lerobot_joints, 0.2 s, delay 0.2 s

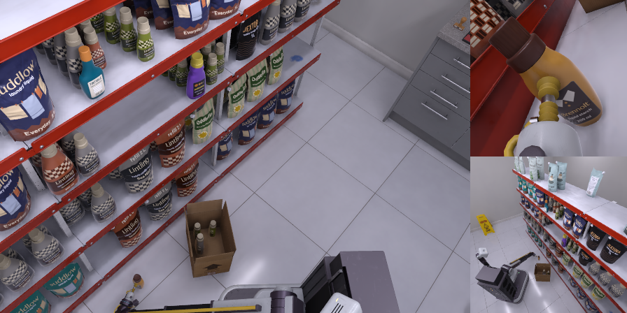R joints 9 51 262 218 -81 -100 -24, 718 -296 94, -38 -93 -1, -83 34 -44, 40. Torso joints 197. Camera 436 368 2390, -11 -55 -83, -99 5 10
{"j1.pos": 9.0, "j2.pos": 51.3, "j3.pos": 262.5, "j4.pos": 218.2, "j5.pos": -81.2, "j6.pos": -99.7, "j7.pos": -24.2, "grip.pos": 100, "t1.pos": 196.8}

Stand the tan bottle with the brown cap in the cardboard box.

{"j1.pos": 7.1, "j2.pos": 52.3, "j3.pos": 259.6, "j4.pos": 215.7, "j5.pos": -78.0, "j6.pos": -99.6, "j7.pos": -24.6, "grip.pos": 100, "t1.pos": 196.9}
